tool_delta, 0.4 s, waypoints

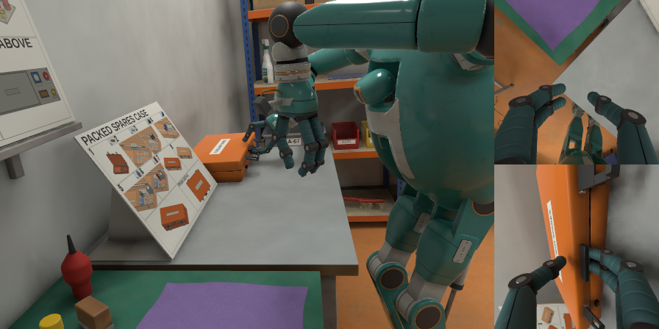R -18 333 1288, -86 50 12, 50 86 -8, 31, tips 0 -24 146, 12 24 147, -12 23 147. L 73 213 658, 1 100 0, -55 1 83, 32, tips 0 25 145, 12 -24 147, -12 -24 147. Base. Camera 400, -3 30 95, 100 9 0

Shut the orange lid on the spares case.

R500505503500500500499t500501500i500499500m500498500 L501500500500500500499t500500500i500500500m500500500 B500500500
